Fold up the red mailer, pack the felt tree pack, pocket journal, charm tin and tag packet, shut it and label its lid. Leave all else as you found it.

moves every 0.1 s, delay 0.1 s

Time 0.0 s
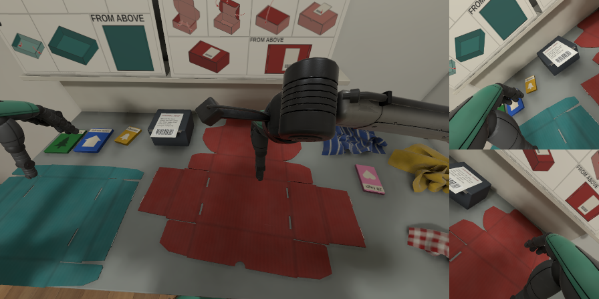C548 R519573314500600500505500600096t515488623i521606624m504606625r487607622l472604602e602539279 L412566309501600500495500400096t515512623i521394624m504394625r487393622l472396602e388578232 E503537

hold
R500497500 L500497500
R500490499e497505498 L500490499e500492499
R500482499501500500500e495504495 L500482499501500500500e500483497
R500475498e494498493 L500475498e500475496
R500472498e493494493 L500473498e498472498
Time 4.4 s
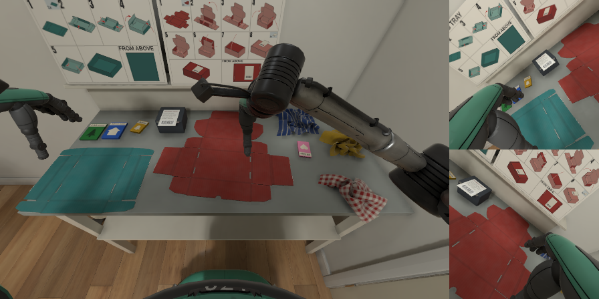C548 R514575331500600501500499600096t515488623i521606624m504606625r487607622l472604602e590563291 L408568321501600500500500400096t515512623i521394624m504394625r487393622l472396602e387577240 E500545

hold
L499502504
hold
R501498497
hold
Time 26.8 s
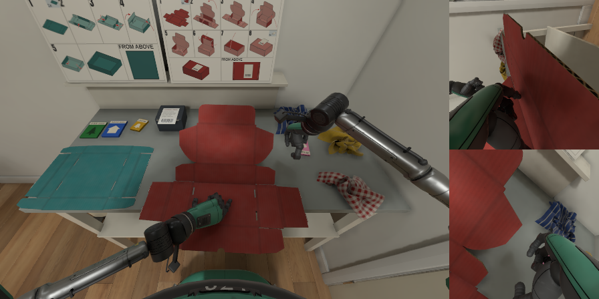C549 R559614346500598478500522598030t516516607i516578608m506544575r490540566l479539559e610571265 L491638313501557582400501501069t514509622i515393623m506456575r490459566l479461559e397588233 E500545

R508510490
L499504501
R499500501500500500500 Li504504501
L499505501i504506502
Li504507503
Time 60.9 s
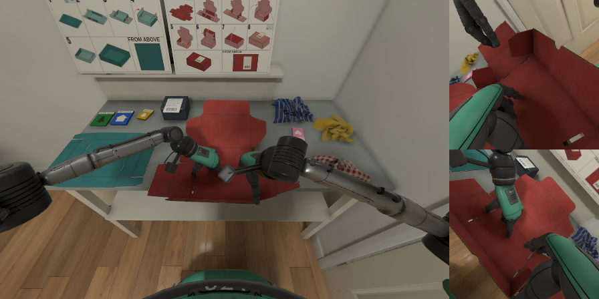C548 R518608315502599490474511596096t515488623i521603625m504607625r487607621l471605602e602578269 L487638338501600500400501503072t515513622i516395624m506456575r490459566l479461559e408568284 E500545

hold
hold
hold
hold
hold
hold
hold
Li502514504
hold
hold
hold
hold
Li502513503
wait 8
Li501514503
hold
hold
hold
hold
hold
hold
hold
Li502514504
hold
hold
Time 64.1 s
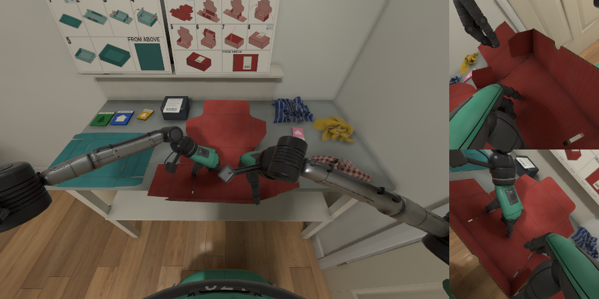C548 R518608315502599490474511596096t515488623i521603625m504607625r487607621l471605602e602578269 L487638338500600500400500504072t515513622i515395624m506456575r490459566l479461559e408568284 E500545

hold
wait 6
R496513499496493498500
R492527497493487497500 Li503513503
R493539499492489497500
R496543503493494498500
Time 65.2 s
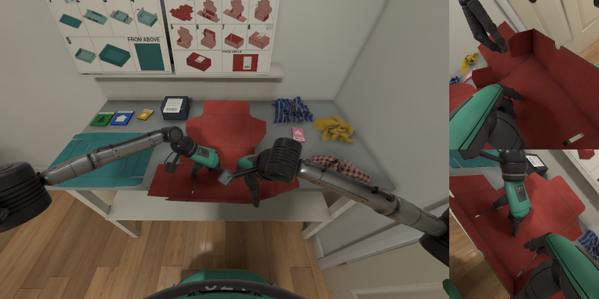C548 R516615314507598484464517591096t515488623i521603625m504607625r487607621l471605602e600579269 L487638338501600500400501504072t515513622i515395624m506456575r490459566l479461559e408568284 E500545

R499538512492498497500
R499528519491500496500
R499518524492500497500
R499512522494500498500
R501508515
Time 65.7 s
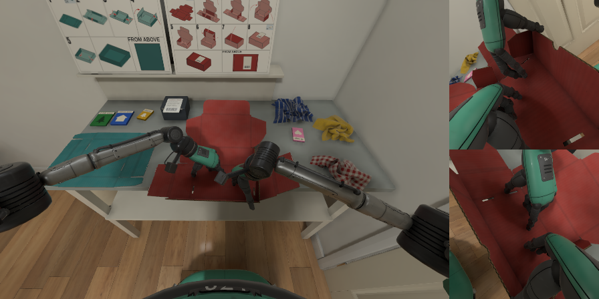C548 R516630319512595471462532587096t516484622i521603625m504607625r487607621l471605602e594582272 L487638338501600500400501503072t515513622i516395624m506456575r490459566l479461559e408568284 E500545

R501505507t499509503
Rt498513505
Rt498515505
Rt498516505
R501505502t498519506
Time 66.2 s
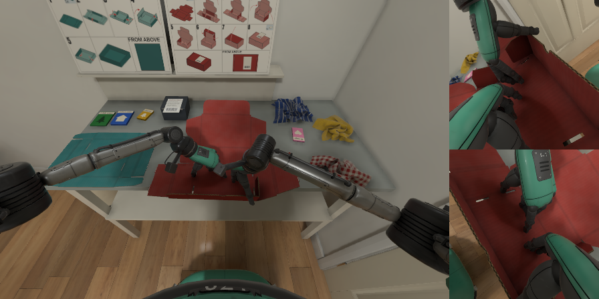C548 R516630323513594468463535586096t516478619i521603625m504607625r487607621l471605602e592582275 L487638338500600500400500503072t515513622i515395624m506456575r490459566l479461559e408568284 E500545

Rt498521507 Li502514504
R501507502t499521507 L497515498
R501509502501500500500t499522507
R501510502t500521506
Rt500523506
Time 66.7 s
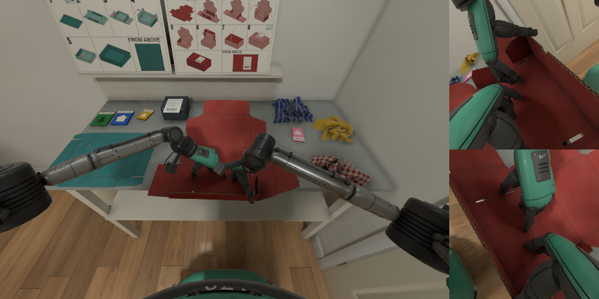C548 R516630323514594468463535586096t514482621i521603625m504607625r487607621l471605602e591582275 L487638338500600500400500503072t514513622i515395624m506456575r490459566l479461559e408568284 E500545

R502510502
hold
R502510502
Rt500523505 Lt499494501i503513503
Rt500523506
Rt501523505
R502511502t501523505
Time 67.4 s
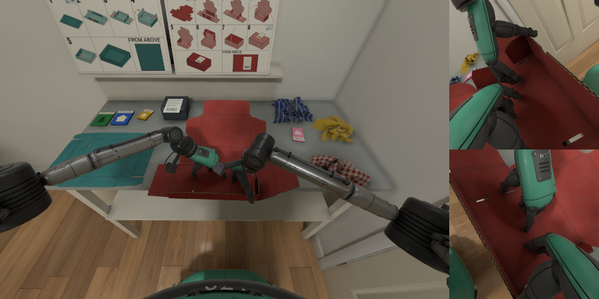C548 R516630323514593467463536586096t514484621i521604625m504607625r487607621l471605602e591582275 L487638338500600500400500503072t514513622i515395624m506456575r490459566l479461559e408568284 E500545

Rt501525506 Lt500495501i504514504
hold
Rt501519504
R501508501t500511501 L498513498
R501510502t500508501 L498499498
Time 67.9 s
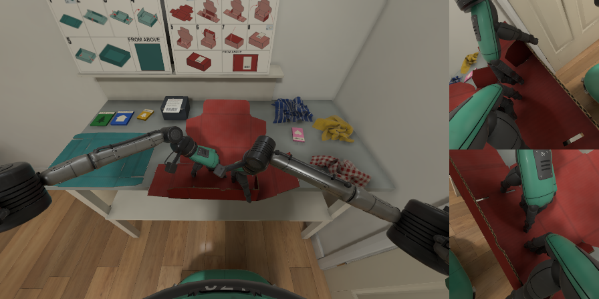C548 R516631323513594470462533586091t516498626i521604625m504606625r487607621l471605602e592582274 L487638338500600500400500503072t515513622i515395624m506456575r490459566l479461559e408568284 E500545

Rt499506501 L498482498
R502510501t499503501m500503501 L490464499t500499501
Rt498504501 L481453497500500501500t501503501i499493499
R502510500t499505501m500506500 L473450494500498500500t501504500i497488497e471474488
Rt498506501 L471452492500496499500i497488497
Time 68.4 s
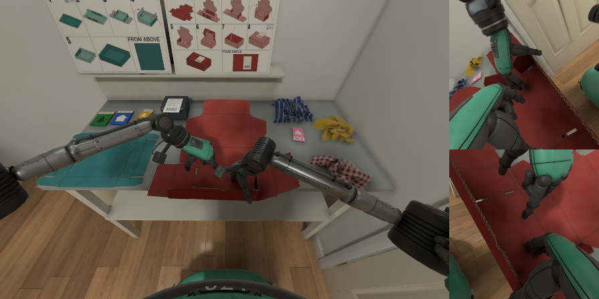C548 R515632323513595471462532587095t516493625i521604625m504603625r487607621l471605602e592582273 L482622336499600500400499503065t515511623i518404627m506456575r490459566l479461559e402563282 E500545

Rt498505501m500507500 L472464490502487495500
Rt498503500m501508500 L475480487505477491500i499497499
R502511499m501509500 L479492485507470489500
Rt498503501m501511500 L484498485507469488500
Rt499501500 L488501486507472488500
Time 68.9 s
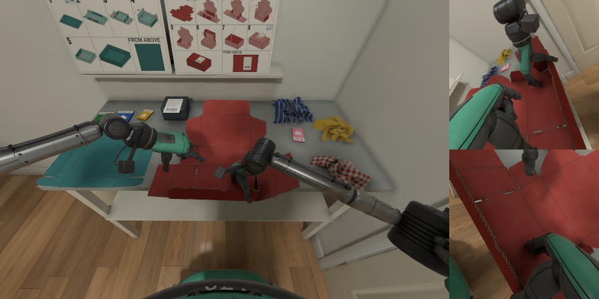C548 R515632324513595472462531587094t515493624i521604625m504601625r487607621l471605602e592582273 L470609329510599510406512469072t515512623i515395624m506456575r490459566l479461559e384553265 E500545

R503511499t499501500m501513499 L491502488506475489500
Rm501514499 L492502489505478491500
Rt499501500m500515499 L493502490505480492500
Rt499500500m500516498 L493503491505481492500e495501476
Rm500518498 L494503492504481492500e497506478
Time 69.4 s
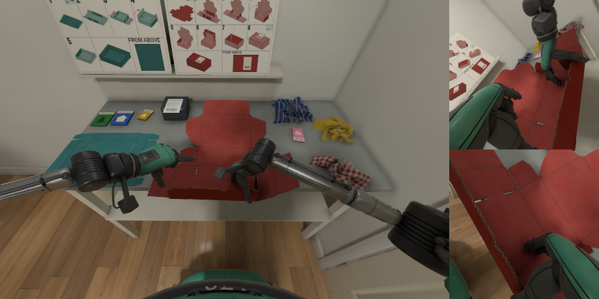C548 R515632324513595472462530588095t515492624i521604625m504601626r487607621l471605602e592583273 L465609323519594527430532436072t515512623i515394624m506456575r490459566l479461559e376547247 E500545

Rm500519498 L494506493505481493500e499509481
Rt499500499m500520497 L495511495506481493500e501514484
Rm500521497 L496515496507481492500
Rm500521496 L498522500507484493500
Rm499522496 L501528506507489496500
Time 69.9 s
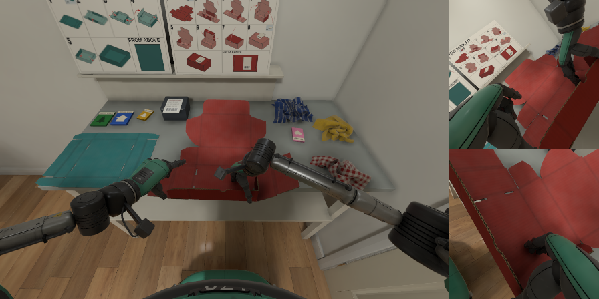C548 R515632324512595473462530588096t515492623i521604625m504602626r487607621l471605602e593583273 L463615320520587545463549421072t515512623i515394624m506456575r490459566l479461559e376556236 E500545

Rt500501501m499523496 L502523521504494498500
Rm499524496 L503512536501497500500
Rm500524495 L509504544
Rt500501500 L518502543499499500500
Rt500498500m500525494 L530501534
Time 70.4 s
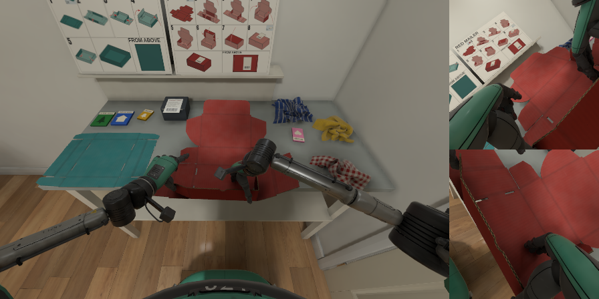C548 R516632324512595473462530588096t515493624i521604625m504603626r487607621l471605602e593583273 L467621336518585549468552421074t515514622i515394624m506456575r490459566l479461559e385573242 E500545

Rt500496499 L539501523t500498501e526527526
Rt500496499m499525493 L543501506t501497501e526525518
Rm499526493 L542501492e524524508
L534501482t502497501e518519499
L523502479e511513494
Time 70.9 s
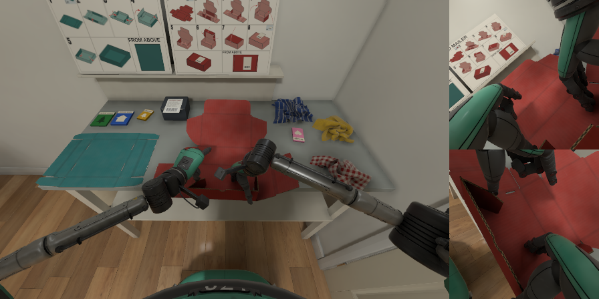C548 R515632323512595473462530588096t515488623i521604625m504604625r487607621l471605602e593583273 L487621337518586548468552421071t514511623i515394624m506456575r490459566l479461559e397585249 E500545

Rm500526493 L512501486
Lt502501500
hold
hold
Lt500502499
Rt500501500m499526493 Lt500503499
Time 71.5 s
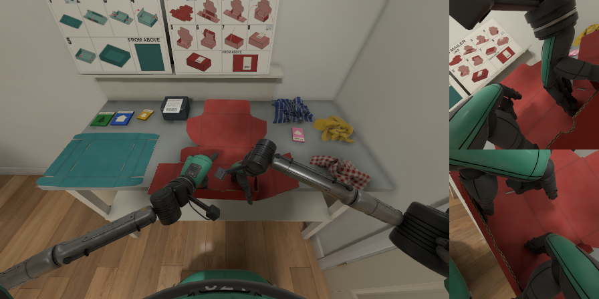C548 R515632323512595473462530588096t515487623i521604625m504604625r487607621l471605602e593583273 L490620333518585549468552421069t516510624i515394624m506456575r490459566l479461559e398587248 E500545

Lt500504499
Rt499502500
Rt499502500m500526492 Lt499504499
Rt499503500
Rt499504501 L488502513
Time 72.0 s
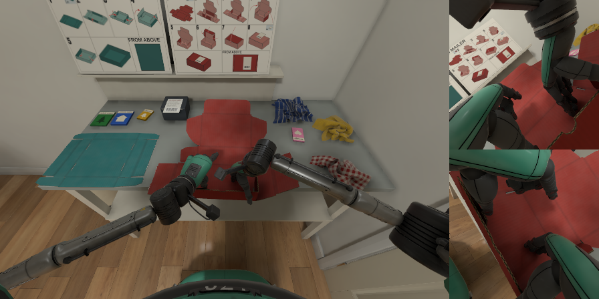C548 R515632323512595473462530588096t516489622i521604625m504607624r487607621l471605602e593583273 L490620333518585549468552421072t515512623i515394624m506456575r490459566l479461559e398587248 E500545

L472501527t500503499
Rm500523494 L457499527
R501511501 L448498516499500500500t500499500
Rt499501500m499522495 L444493511493500502500t500498501
Rt499501500 L445486514485501503500
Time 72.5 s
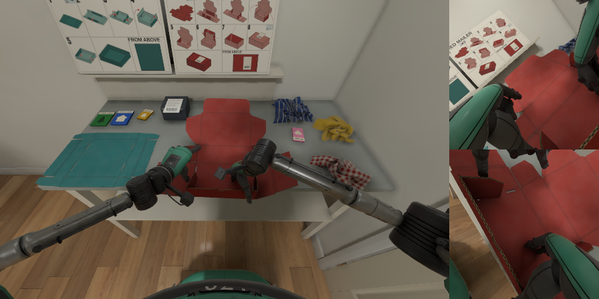C548 R515632324512596473462530588096t515492623i521604625m504610623r487607621l471605602e593583273 L468620341517587545468549419073t515514622i515394624m506456575r490459566l479461559e387574247 E500545

Rt499499500m500517496 L454486516480501502500e476443519
Rt500496500m500516497 L466493515477501500500
Rm500515497 L475499514475501499500
Rt500497500m500515498 L479502512473502497500
R502512499494500498500m500514498 L480504512472502496500
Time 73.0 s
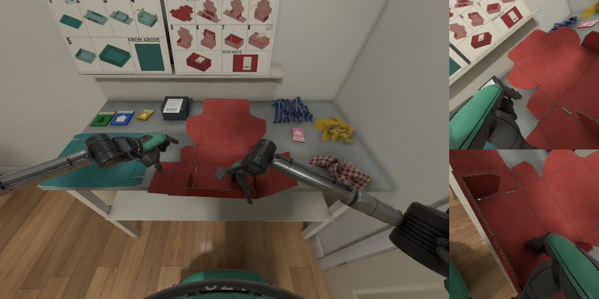C548 R515632324512596473462529588096t515487623i521604625m504610624r487607621l471605602e593583273 L452617345517598512465517408072t515513623i515394624m506456575r490459566l479461559e380556254 E500545

Rm500513498 L480505512470503496500
R502512499t501502501 L480506513469503496500
Rm500512498 L484509518471503496500
Rt501502500m500511498 L490515524475503497500
Rt500502501 L501521529484502498500
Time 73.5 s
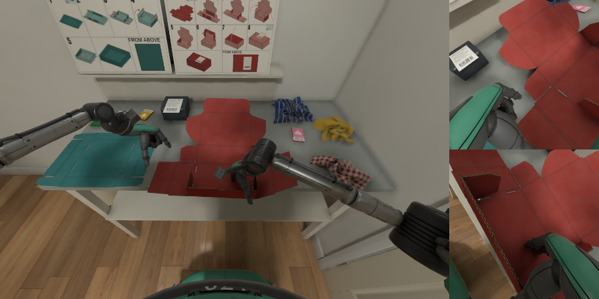C548 R515632324512596473462529588096t515487623i521604625m504610625r487607621l471605602e593582273 L442619350523590462460473413072t515513623i515394624m506456575r490459566l479461559e387556269 E500545

Rm501510499 L510524532493501500500
L522523522
Rm501510499 L531519507
Rm500509499 L525511486
L511500469
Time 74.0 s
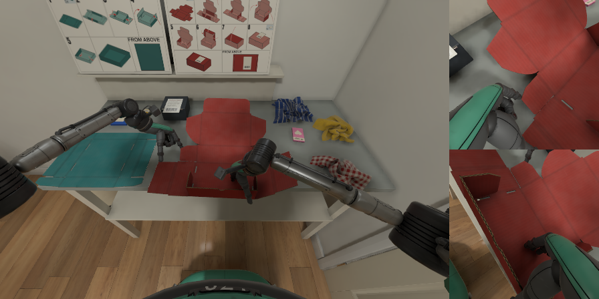C548 R515632324512596473462529588096t515487623i521604625m504609625r487607621l471605602e592582273 L452629357523585453458465416073t515513623i514393623m506456575r490459566l479461559e403563283 E500545

Rm500509499 L504489461e466491473
Rm500508499 L507482462i502503501
Rt500502500 L517479470
L528481478i501502501
Rm500507500 L537487490498500500500
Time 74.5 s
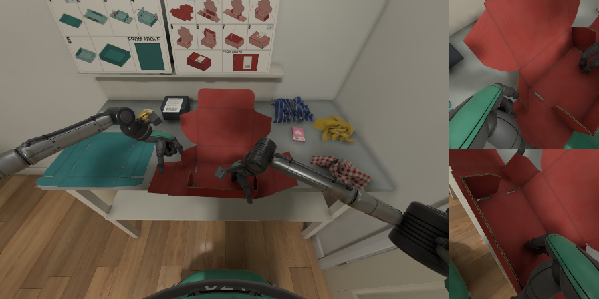C548 R515632324512596473462529588096t515489623i521604625m504609624r487607621l471605602e593582273 L458621340522586453459465416072t515513623i515395624m506456575r490459566l479461559e391559273 E500545

Rm500506500 L542494501497500500500
Rt500499500 L541503512496500501500
L537511520496500501500
Rt500499500m500505501 L527517522497500501500i501499499
L518518520498500501500i501498499
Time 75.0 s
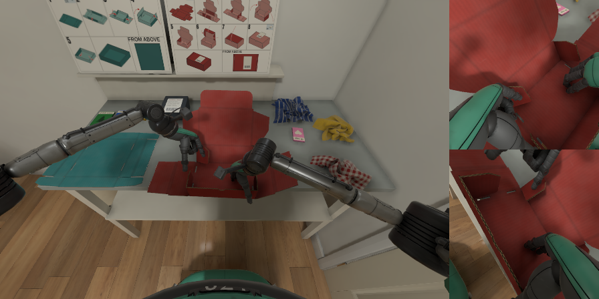C548 R515632324512596473462529588096t515487623i521604625m504608625r487607621l471605602e593582273 L478622344521583448460459418071t515513623i515397625m506456575r490459566l479461559e404563284 E500545

Rm500504501 L509513513499500501500i501497499
Rt499501500 L503506506
L500502502500500500500i500494498
Li500494498
Rm501504501
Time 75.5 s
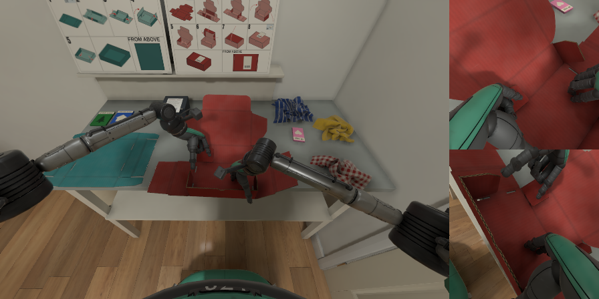C548 R515632324512596473462529588096t515488622i521604625m504608625r487607621l471605602e593582273 L480625347520583448460458419072t515513623i516395624m506456575r490459566l479461559e409564287 E500545

Rt500501500m501503501
R503512497t500502500 Li499498499
Rt500502500
Rt500503500m500503501
Rt500503501
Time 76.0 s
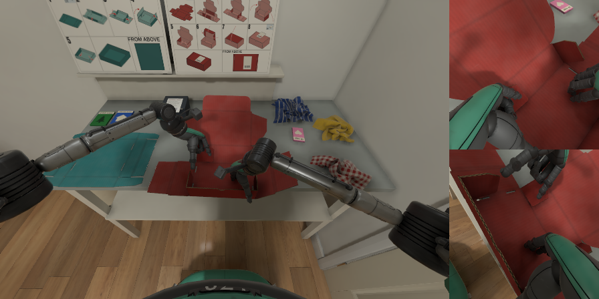C548 R515632324512596474462529588096t516490622i521604625m504607625r487607621l471605602e593582273 L480625347521583448460458418073t515513623i516394624m506456575r490459566l479461559e409564287 E500545

Rm500502502 Li499498499
hold
hold
Li500498499
hold
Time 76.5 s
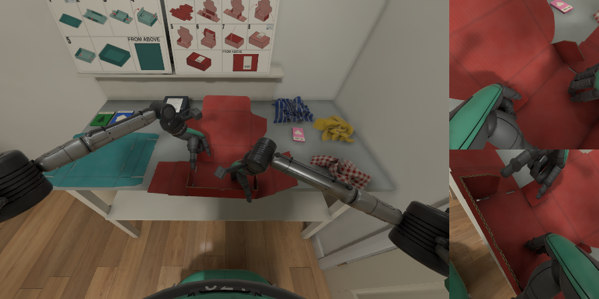C548 R515632324512596474462529588096t515491623i521604625m504607626r487607621l471605602e593582273 L480625347521583448460458418072t515513623i515395624m506456575r490459566l479461559e409564287 E500545

Rm500502501
hold
hold
Li500495498
Rm499502501
hold
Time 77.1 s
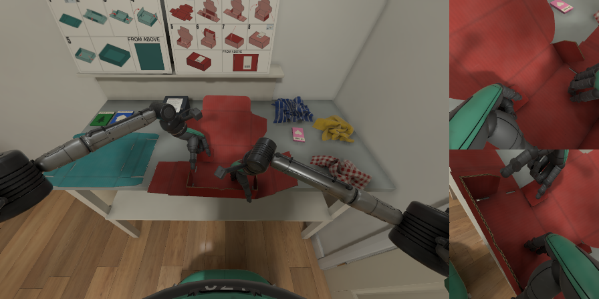C548 R515632324512596474462529588096t515491623i521604625m504607626r487607621l471605602e593582273 L480625347521583448460458418072t515513623i515396624m506456575r490459566l479461559e409564287 E500545

Li500495498
hold
Rm500501500
hold
hold
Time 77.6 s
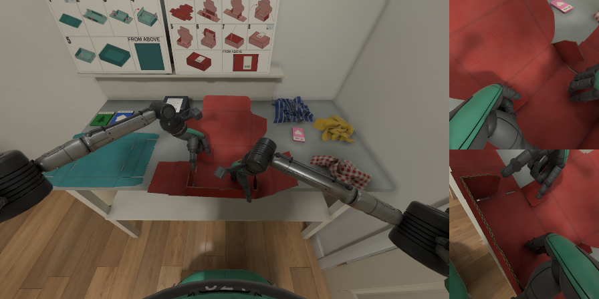C549 R515632324512596473462529588096t515491623i521604625m504607624r487607621l471605602e593582273 L480625347521583448460458418073t515513623i515394624m506456575r490459566l479461559e409564286 E500545

hold
R503512496
Rm500500502
hold
hold
Rm499500503 Li500497499
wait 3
Li501500500
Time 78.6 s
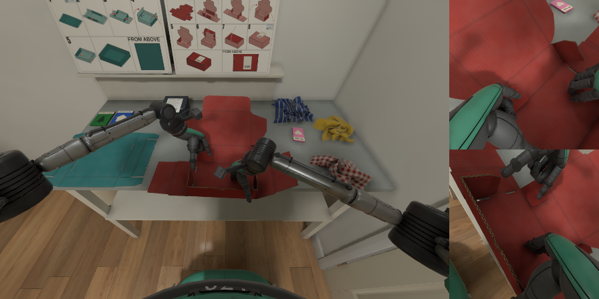C548 R515632324512596474462529588096t515492623i521604625m504607625r487607621l471605602e593582273 L480625347521583448460458418073t515513623i515392623m506456575r490459566l479461559e409564287 E500545

hold
Rt501500500
Rm500501502
Li500501500
hold
Li499501500
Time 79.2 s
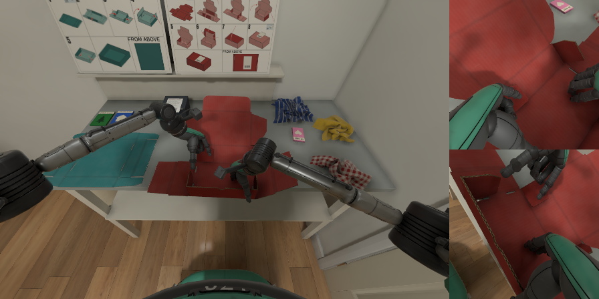C549 R515632324512596474462529588096t516492623i521604625m504606625r487607621l471605602e593582273 L480625347521583448460458418072t515513623i516394623m506456575r490459566l479461559e409564286 E500545

Rt499500500
Rm500501502
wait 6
Li500502500
Li500503501
Rm500501501 Li500504501
Li500504501
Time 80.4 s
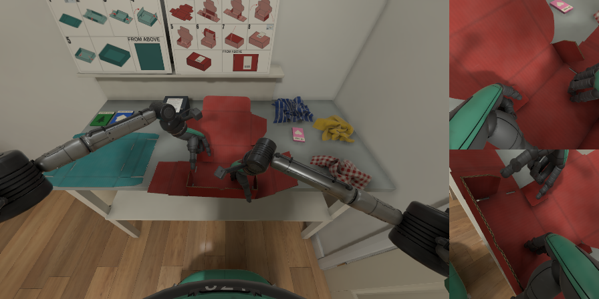C549 R515632324512596474462529588096t516492623i521604625m504606626r487607621l471605602e593582273 L480625347521583448460458418071t515513623i515397624m506456575r490459566l479461559e409564286 E500545

Li500505501
Li500504501
Li500504501
Li500503501
Li500503501
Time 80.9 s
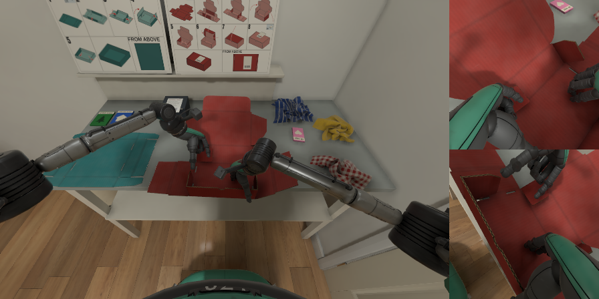C549 R515632324512596474462529588096t516492623i521604625m504606625r487607621l471605602e593582273 L480625347521583448460458418067t515513623i515404626m506456575r490459566l479461559e409564286 E500545

hold
hold
hold
Li500499500
hold
Li500498500
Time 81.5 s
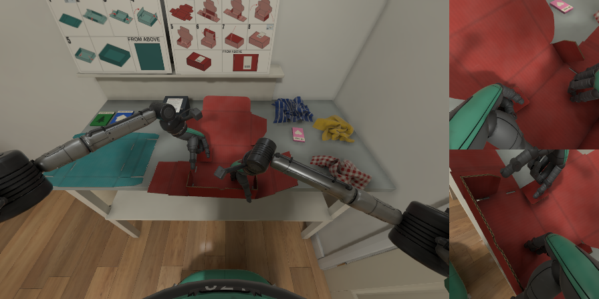C549 R515632324512596474462529588096t516492623i521604625m504606625r487607621l471605602e593582273 L480625347521583448460458418066t515513623i515407627m506456575r490459566l479461559e409564286 E500545

hold
Li500498499
Li500497499
hold
Li500497499
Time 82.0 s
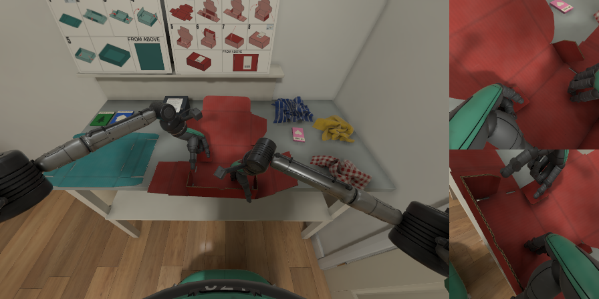C549 R515632324512596474462529588096t516492623i521604625m504606625r487607621l471605602e593582273 L480625347521583448460458418067t515513623i515405626m506456575r490459566l479461559e409564286 E500545

Rm500501502
hold
hold
L486489489502500499500t500494502i500502502e478491488
L470479477504500498500t500488502i500507501
L455482476504500498500t500485501i500508500
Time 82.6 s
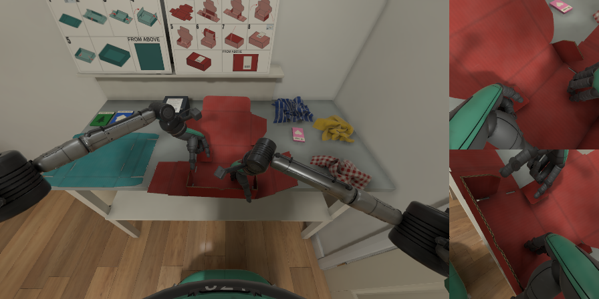C549 R515632324512596474462529588096t516492623i521604625m504606625r487607621l471605602e592582273 L477622344521584449460460418065t515510624i515404626m506456575r490459566l479461559e400561281 E500545

L451493485502499497500t500489500i500507499
Rm500502501 L458497500500494491500t500492499i500500499
L470495512498489485500i500502500
L480493517497485481500t500496500i500504500m500500499r500500499
L486492518497483479500t500486500i500517499m500500497r500500497l500500498
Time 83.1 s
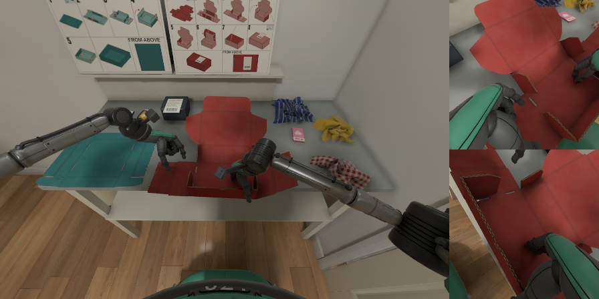C548 R515632324512596474462529588096t516492623i521604625m504606625r487607621l471605602e593582273 L458617342539580455463468413044t516494624i515412626m506456575r490459566l479461559e389560269 E500545

L490493518496482479500t500497500i500501500m500500499r500501500l499500500
L495495519495482479500t500503500i500495500m500500501r500500501l500500501
L505498520494482479500l500500501
L514501521492482479500
L519503521491483480500e512515505
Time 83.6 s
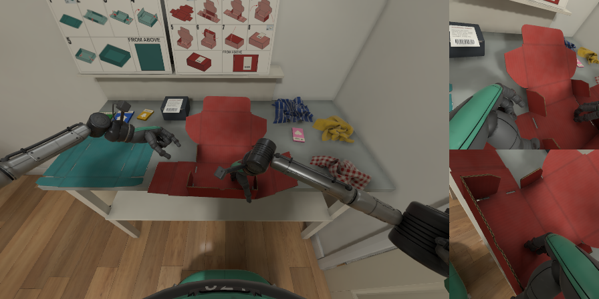C548 R515632324512596474462529588096t516492623i521604625m504607625r487607621l471605602e593583273 L458613352578554468481471406043t515493624i515413626m506456574r490460566l479461560e390566266 E500545

L521504521490483480500
L522504521490483480500
L521504519491484481500
L514502513494489488500
L506501506498495495500
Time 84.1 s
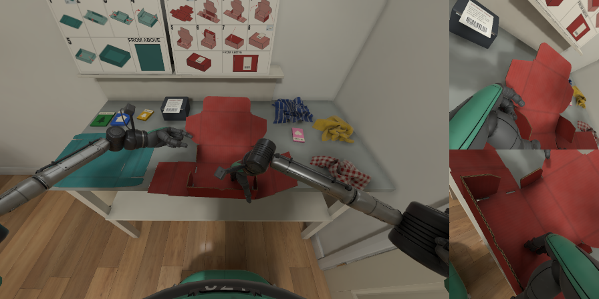C548 R515632324512596474462529588096t516492623i521604625m504606625r487607621l471605602e593583273 L469613362597519487496459409044t515493624i515413626m506456574r490460566l478461560e397574268 E500545

hold
hold
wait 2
L500501502
L500502503
hold
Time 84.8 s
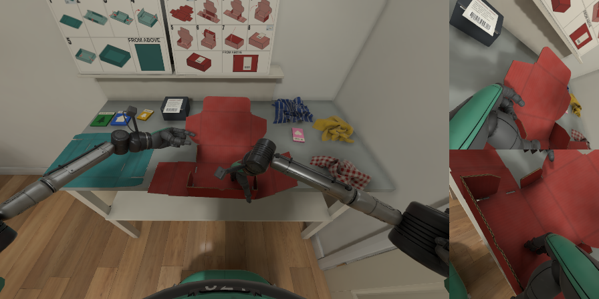C548 R515632324512596474462529588096t516492623i521604625m504606625r487607621l471605602e593583273 L470613363598517489497459409044t515493624i515413626m506456574r490460566l478461560e397575268 E500545

L501501502
hold
hold
hold
hold
hold
hold
hold
hold
hold
hold
Rm500502502
hold
hold
hold
hold
hold
hold
hold
hold
hold
hold
Rm500502501
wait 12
Rt499501500
hold
hold
hold
hold
hold
hold
hold
hold
Rt500499500
hold
hold
Rt500501500
hold
hold
hold
hold
hold
hold
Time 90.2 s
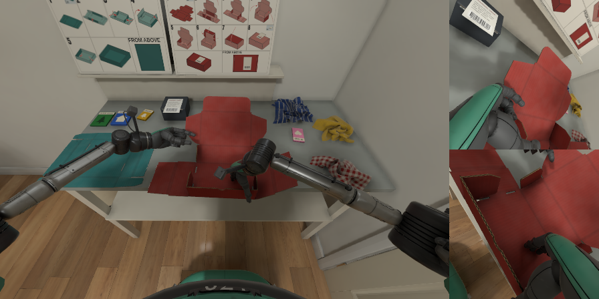C548 R515632324512596474462529588096t516492623i521604625m504606625r487607621l471605602e593583273 L470613363598517489497459409044t515493624i515413626m506456574r490460566l478461560e398575268 E500545

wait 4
Rt501500500
L501502501
L505506498
L509510496
Rt499501500 L511512494
L510513493
L506513492
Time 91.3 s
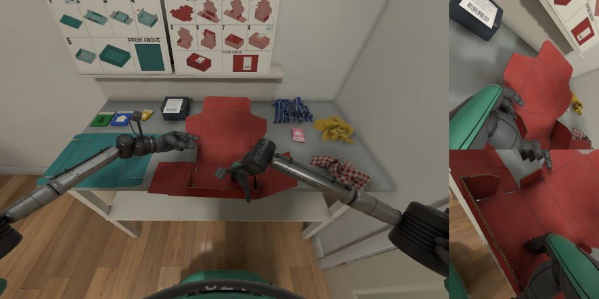C548 R515632324512596474462529588096t516492623i521604625m504606625r487607621l471605602e593583273 L474618361598517489497459409044t515493624i515413626m506456574r490460566l478461560e399577267 E500545

L502511493
Rt499500500 L500507496
hold
hold
Li499501500
hold
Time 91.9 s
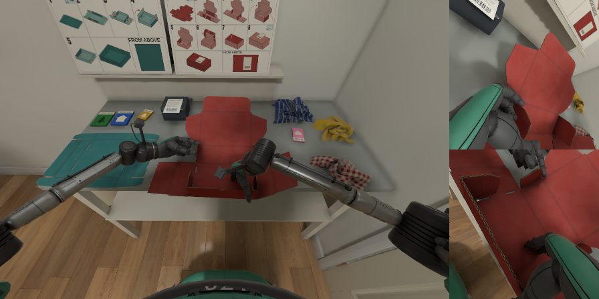C548 R515632324512596474462529588096t516492623i521604625m504606625r487607621l471605602e593583273 L474620358598517489497459409044t515493624i516413626m506456574r490460566l478461560e399578265 E500545

hold
Rm499503501
Li499501499
L500500499
L500499494502500500500
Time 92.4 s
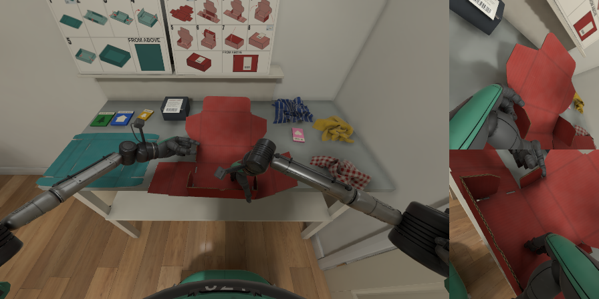C548 R515632324512596474462529588096t516492623i521604625m504607625r487607621l471605602e593583273 L474620358598517489497459409044t515494624i515413625m506456574r490460566l478461560e398578265 E500545

L500499489503500500500
L500500487504501500500
L499501487504501500500
L500502486504500500500i499501501
Rm500502501 L500503485504500500500
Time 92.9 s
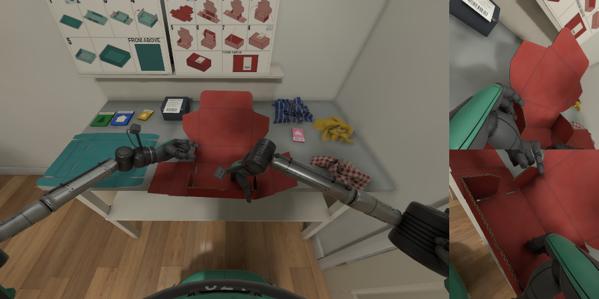C548 R515632324512596474462529588096t516492623i521604625m504607625r487607621l471605602e593583273 L474619352598518491497467406044t515494624i516413625m506456574r490460566l478461560e395579258 E500545

L500504485504501500500
Rm500502502 L499505485503501500500i497501500
L500506485503500500500
L499507485503500500500i496500499
L499507486503500500500i496499499
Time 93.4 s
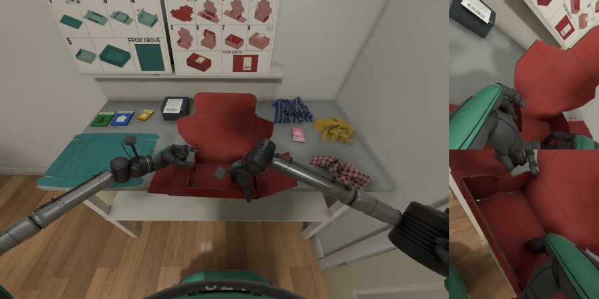C548 R515632324512596474462529588096t516492623i521604625m504607625r487607621l471605602e592583273 L474619344598518492497475403043t515494624i517416626m506456574r490460566l478461560e393581251 E500545

L499507486503501500500i496497499
L499507487i496496499
L500507489500500500500
Rm501502501 Li496498500
L499506497
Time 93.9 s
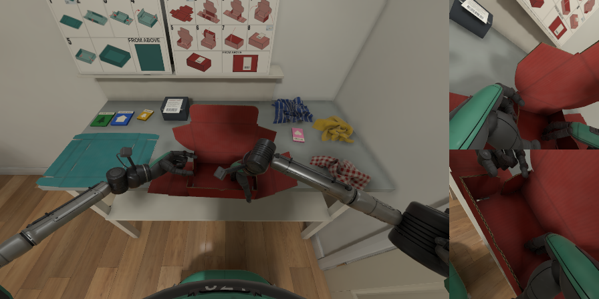C548 R515632324512596474462529588096t516492623i521604625m504607625r487607621l471605602e592583273 L473620338598518493497480402044t515493624i516412625m506456574r490460566l478461560e392582245 E500545

hold
Li495501499
hold
Rm500501502 Li495502499
hold
Li495502500
hold
Li495502500
L499507500499500500500i495502499
L499508500503500500500i495502499
